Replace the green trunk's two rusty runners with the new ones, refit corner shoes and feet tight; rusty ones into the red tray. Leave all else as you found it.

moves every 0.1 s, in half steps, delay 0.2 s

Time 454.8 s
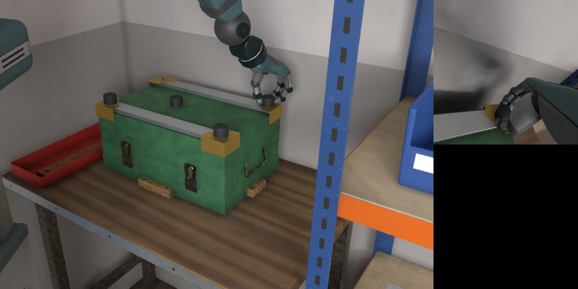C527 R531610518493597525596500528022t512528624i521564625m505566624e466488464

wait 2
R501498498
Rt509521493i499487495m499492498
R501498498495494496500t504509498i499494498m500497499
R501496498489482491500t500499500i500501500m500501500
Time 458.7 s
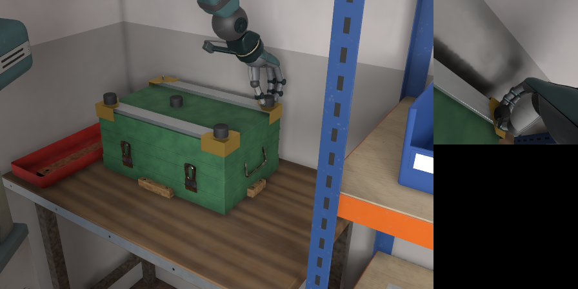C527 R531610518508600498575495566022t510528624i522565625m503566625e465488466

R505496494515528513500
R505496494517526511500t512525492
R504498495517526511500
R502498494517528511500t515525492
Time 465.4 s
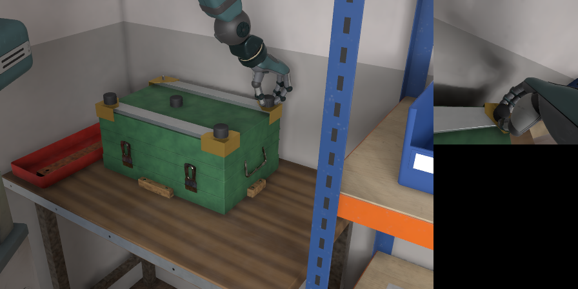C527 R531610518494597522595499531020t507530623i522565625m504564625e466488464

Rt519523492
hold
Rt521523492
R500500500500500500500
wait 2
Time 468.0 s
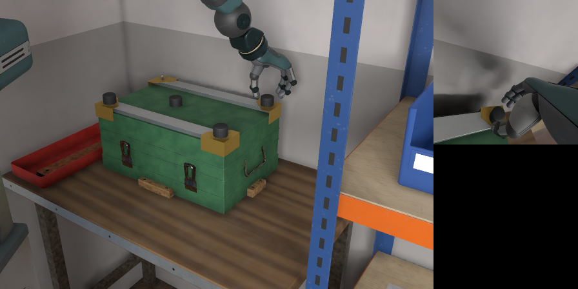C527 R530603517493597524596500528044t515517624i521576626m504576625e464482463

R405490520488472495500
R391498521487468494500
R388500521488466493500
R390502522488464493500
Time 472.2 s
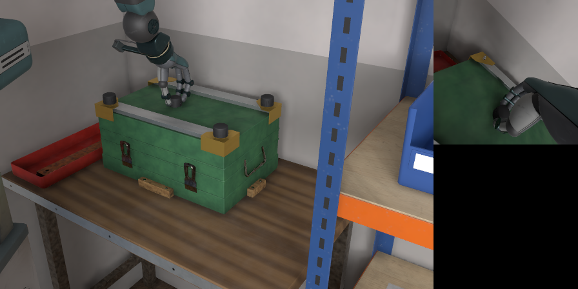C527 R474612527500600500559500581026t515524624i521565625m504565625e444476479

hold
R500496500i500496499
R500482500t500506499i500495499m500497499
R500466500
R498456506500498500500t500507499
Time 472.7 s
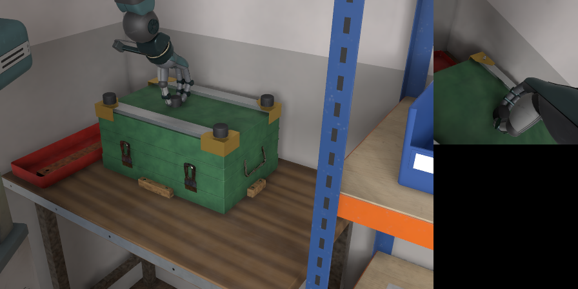C527 R474612526500600500559500581026t515525624i521565625m504565625e444475479

R497458516500496500500
R490472543500492500500
R482486574500488500500
R477496598500486500500
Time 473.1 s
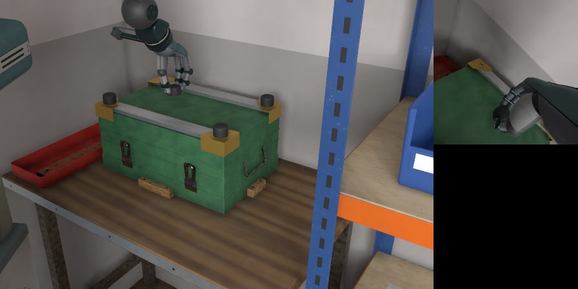C527 R474604529500600500558500582025t515525624i521565625m504565625e441469477

R475502607500486500500t500508498
R474504606500486500500i500495499
R475504602500486500500t500509498i500494499m500497499
R479502581500490500500
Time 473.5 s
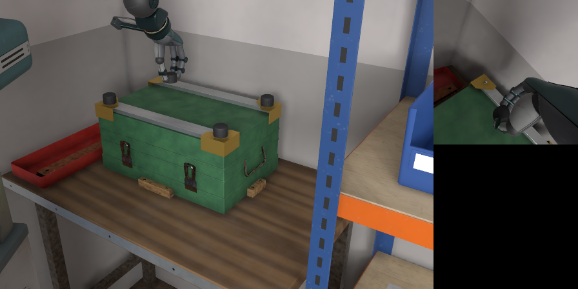C527 R469603549500600500549500587025t515525624i521565625m504565625e436475484

R484502557503494500500
R491500529503496500500
hold
hold
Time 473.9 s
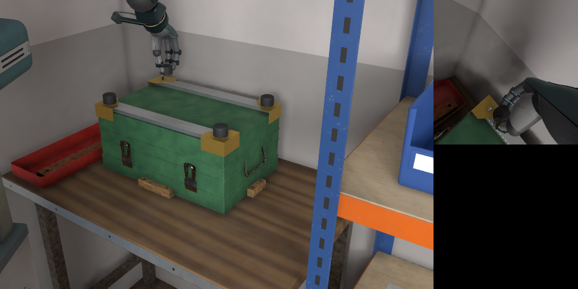C527 R466604564500600500544500590025t515525624i521564625m504565625e434481488

hold
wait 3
R491504508500498500500
R483510514500496500500
R484512513
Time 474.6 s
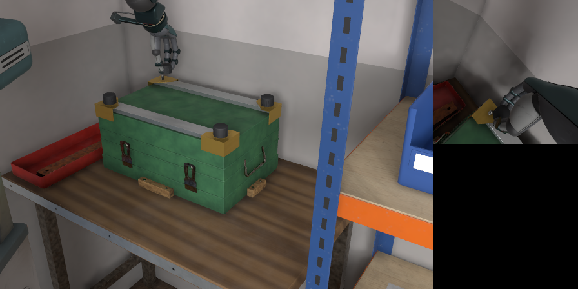C527 R465604564500600500543500590024t515525624i521564625m504565625e433481489

R492510506
hold
R499502502
hold
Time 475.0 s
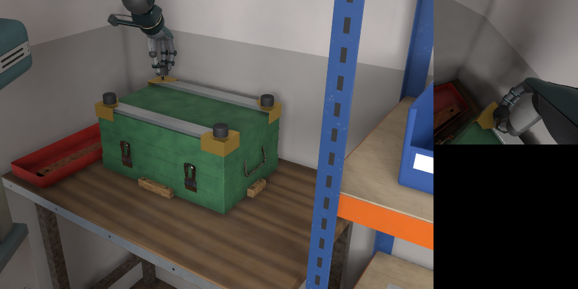C527 R463606566500600500541500591024t515525624i521564625m504565625e432483490

hold
R500498500
hold
hold
hold
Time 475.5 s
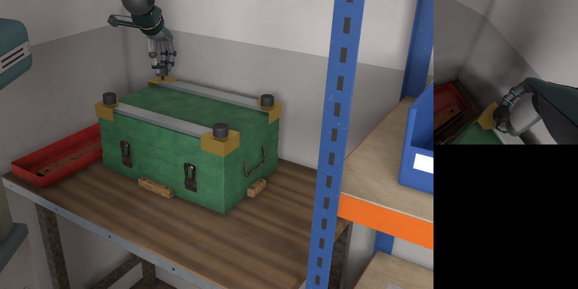C527 R463606567500600500541500591024t515525624i521564625m504565625e432483490

R500500500
R500502500
hold
R500504500
hold
R500504500
hold
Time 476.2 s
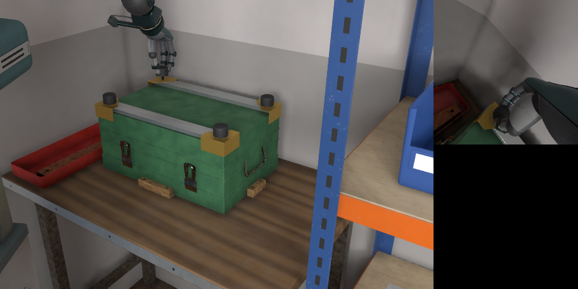C527 R463607567500600500541500591024t515525624i521564625m504565625e432484490

R498502499
hold
hold
R500500500
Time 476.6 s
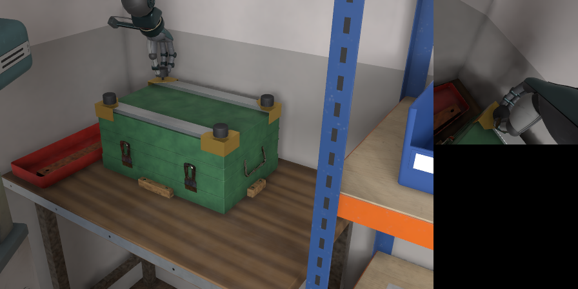C527 R462607567500600500541500591024t515525624i521564625m504565625e432484490

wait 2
R500502500
R500506500
R500506500
R500504500
hold
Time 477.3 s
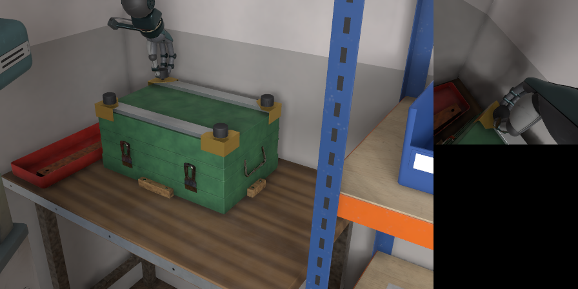C527 R462608567500600500541500591024t515525624i521564625m504565625e433485491

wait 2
Rt500504499i500497499m500498499
Rt501500500i500500501m500499500
Rt500498500i500502500m500502500
R500500500t500496500i500504500m500505500
Rt500494500i500510499m500509500
Rt500494500
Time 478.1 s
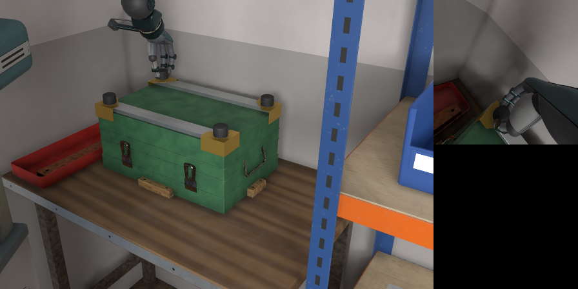C527 R462608567500600500541500591028t515523624i522565626m504566625e433485491

Rt500499500
hold
R507500495t501502500
R520500488500504500500
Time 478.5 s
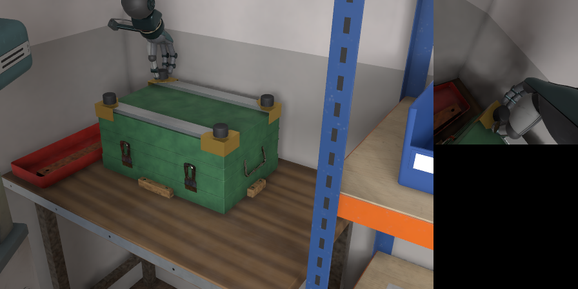C527 R463608567500600500541500591041t514518624i522574625m504574625e433485491

R533502483500506500500
R538502480500508500500
R526502493t500504500i500496500m500495500
R505500519500500500500
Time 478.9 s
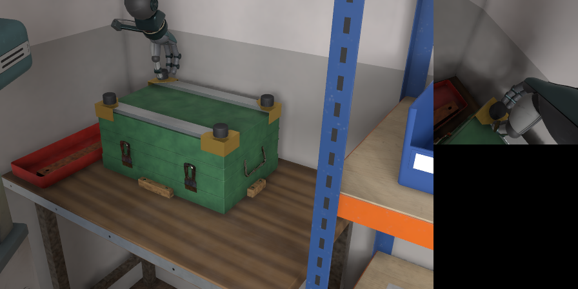C527 R467609564500600500544500590040t515520624i522575625m504574625e435485489

R482500527500494500500t500504500i500496500m500495500
R466500513500492500500t500500501i500499500m501500500
R460500508500492500500t501507499i499497499m500498499
R462498523500492500500t504519496i499490498m500495499
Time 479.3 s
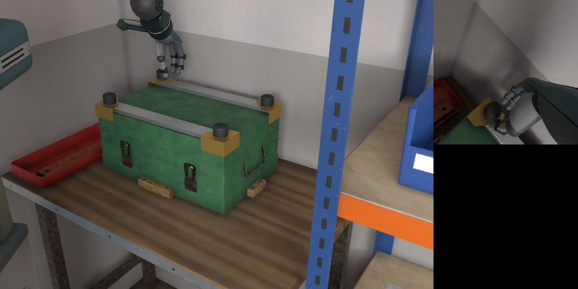C527 R467609567500600500543500590033t513522624i522571625m504569625e434486491

R463498529500492500500t505530490i499483495m500491497
R456498515502492501500t505531489i500485495
R462498492t499496501i501507503m500504502
R476500469
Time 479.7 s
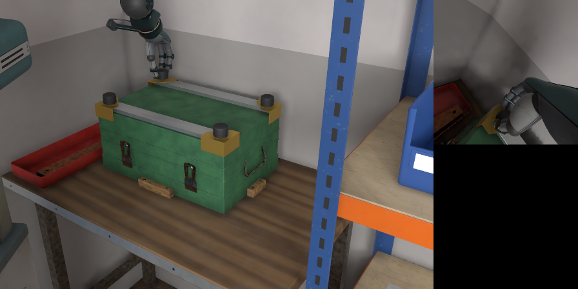C527 R459609570500600500538500593008t517538621i520557622m504563623e430486492

R507500470500504500500m500506502
R541502482500508500500
R558502484500510500500
R559502464499512502500m499497499
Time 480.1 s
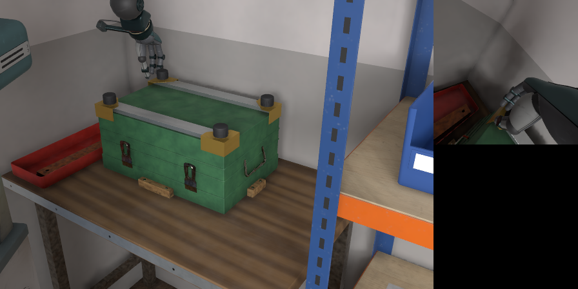C527 R456609566500600500538500592027t515526624i521567626m505570626e431484491

R552500463499510502500m499494499
R544502485499508502500i498494499m500495499
R526502516500502500500i498491498m500499500
R505500538500498500500
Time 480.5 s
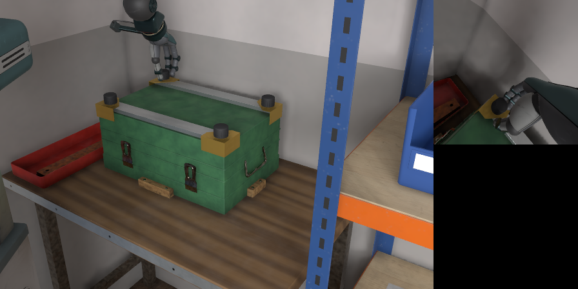C527 R467609561500600500545500589031t515525624i522574627m504568625e436484489

R483500533500494500500i500499500
R466500513500492500500i501501500m500501500
R458500509500492500500t503502500
R464500524500492500500t505503500i500501500
